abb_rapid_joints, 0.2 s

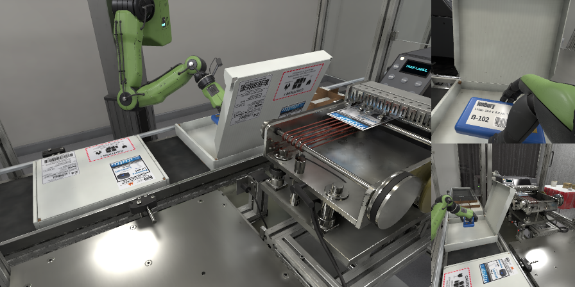R joints 0 24 125 -85 76, 494 -282 101, 40 25 -88, 53 -85 0, 65, tips 15 6 125, 23 85 125, 6 87 125, -10 43 56. Torso joints 809. Camera 713 -1231 547, -25 83 -50, 96 28 -3
MoveAbsJ [0.1,23.5,125.1,-85.4,75.9], vmax, fine, tool0;
g_MoveTo 64.5;
Set_thumb [14.7,6.4,124.8];
Set_index [23.0,84.7,125.4];
Set_middle [5.9,87.0,124.9];
Set_ring [-10.2,42.6,55.8];
Set_torso [808.7];

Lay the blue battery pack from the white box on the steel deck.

MoveAbsJ [-1.0,26.5,127.3,-88.5,80.7], vmax, fine, tool0;
g_MoveTo 49.9;
Set_thumb [17.9,44.2,117.8];
Set_index [22.0,65.8,123.4];
Set_middle [5.6,68.2,121.1];
Set_ring [-10.2,42.6,55.7];
